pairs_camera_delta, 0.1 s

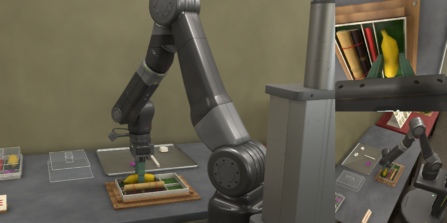R -91 215 1231, -1 98 20, -28 -20 94, 34. Base. Camera 504, 2 -98 -20

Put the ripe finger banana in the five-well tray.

position x=+0 y=+3 z=+0 grip=+15
